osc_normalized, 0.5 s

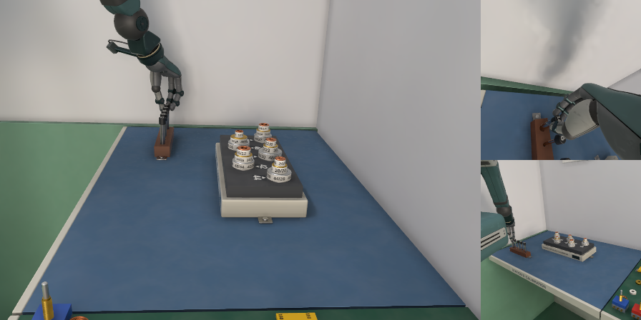R 641 275 89, 0 0 -100, 91 41 0, 9, tips 15 35 124, 24 60 125, 7 59 125. Camera 284 -807 356, 45 83 -34, 89 -46 5

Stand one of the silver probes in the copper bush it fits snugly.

[0.002, 0.002, 0.166, 0.000, 0.000, 0.000, 1.00, 0.000, 0.000, 0.000, 0.000, 0.000, 0.000, 0.000, 0.000, 0.000]
